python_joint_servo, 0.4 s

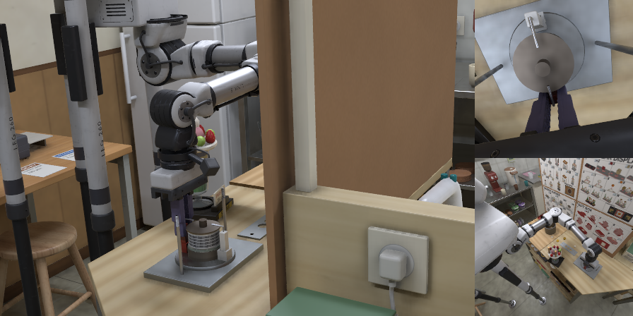R joints 8 95 95 104 87 84 77, 494 -434 63, 0 -1 -100, -14 -99 1, 11. Torso joints 665. Base. Camera 1065 -1463 551, -39 87 -29, 92 39 -6
arm.servo_j([0.141, 1.655, 1.659, 1.808, 1.516, 1.458, 1.342])
arm.gripper.move(0.011)
torso.move(0.665)
base.move(0.000, 0.000, 0.000)

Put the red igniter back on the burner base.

arm.servo_j([0.146, 1.650, 1.665, 1.801, 1.516, 1.458, 1.342])
arm.gripper.move(0.026)
